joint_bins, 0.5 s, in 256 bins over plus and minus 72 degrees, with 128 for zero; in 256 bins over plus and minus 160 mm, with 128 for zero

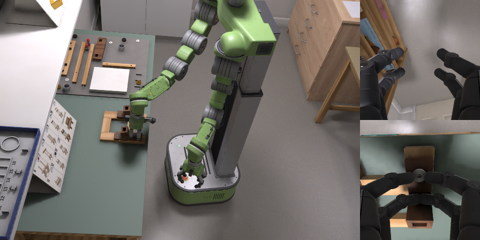R joints -48 39 17 46 132 126 102, 474 223 46, 5 -3 -100, 15 99 -2, 13, tips 19 -15 131, 18 14 131, -18 6 130, -18 -6 130. L joints 62 -21 51 87 107 162 17, 241 502 39, -1 0 -100, -88 47 1, 50, tips 18 33 146, 18 -33 147, -18 -33 147, -18 33 147. Torso joints 680. Base. Camera 586 1429 1579, -17 -63 -76, -98 15 10

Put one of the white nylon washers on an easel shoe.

128 129 125 127 131 123 131 0 128 128 128 128 128 128 128 128 128 128 128 128 128 128 128 128 128 128 128 102 128 128 128 128 128 128 128 128 128 128 128 128 128 128 128 128
